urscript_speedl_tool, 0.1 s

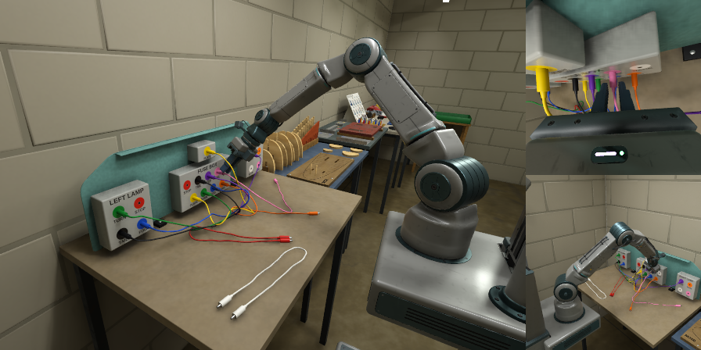R -117 361 946, -62 78 -6, 47 43 77, 17. Base. Camera 492, 2 37 93, 100 -4 0

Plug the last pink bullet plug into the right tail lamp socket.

speedl(in_tool([-0.143, 0.019, -0.195, -0.02, 0.02, 0.04]), a=5)
rq_move(215)
set_base([0.000, 0.000, 0.00])
